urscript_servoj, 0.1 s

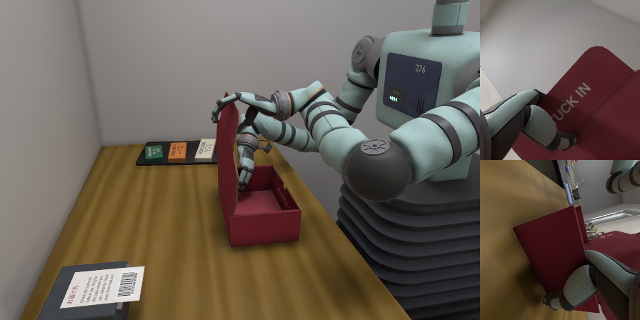R joints 16 14 -5 106 77 -93 -49, 467 -136 21, 46 7 -88, 5 99 11, 37, tips 12 14 104, 17 64 105, 3 64 105. L joints 70 28 -68 116 27 -122 124, 518 -5 250, 74 0 -67, -67 0 -74, 36, tips 13 -14 105, 18 -63 105, 4 -62 105. Torso joints 290. Base. Camera 620 700 481, -18 -90 -40, -98 19 0
servoj([0.2798, 0.2382, -0.0794, 1.8554, 1.3526, -1.6154, -0.8603]) # right
rq_move(136) # right
set_thumb([0.012, 0.014, 0.104]) # right
set_index([0.017, 0.064, 0.105]) # right
set_middle([0.003, 0.064, 0.105]) # right
servoj([1.2160, 0.4827, -1.1786, 2.0203, 0.4748, -2.1206, 2.1578]) # left
rq_move(142) # left
set_thumb([0.013, -0.014, 0.105]) # left
set_index([0.018, -0.063, 0.105]) # left
set_middle([0.004, -0.062, 0.105]) # left
set_torso([0.290])
set_base([0.000, 0.000, 0.0000])

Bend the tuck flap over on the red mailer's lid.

servoj([0.2709, 0.2321, -0.0733, 1.8447, 1.3487, -1.5952, -0.8985]) # right
set_thumb([0.012, 0.015, 0.104]) # right
set_index([0.017, 0.065, 0.105]) # right
set_middle([0.004, 0.064, 0.105]) # right
servoj([1.2146, 0.4883, -1.2723, 2.0101, 0.2942, -2.1177, 2.2218]) # left
rq_move(184) # left
set_thumb([0.013, -0.018, 0.104]) # left
set_index([0.018, -0.062, 0.105]) # left
set_base([0.000, 0.000, 0.0001])
